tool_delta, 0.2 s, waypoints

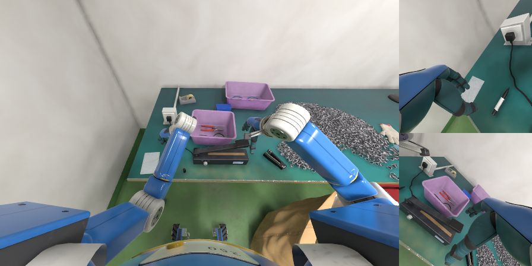R 198 424 338, 0 100 0, 0 0 100, 96, tips 15 -12 123, 21 106 124, 4 106 125. L -150 559 415, 0 100 0, 95 0 -32, 37, tips 15 -21 124, 21 -72 125, 4 -75 125. Base. Head 0 49. Camera 754, 0 75 66, 100 0 0

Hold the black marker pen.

R500500500 L507496526500500484503t500502500i500498500m500500500 B500500500
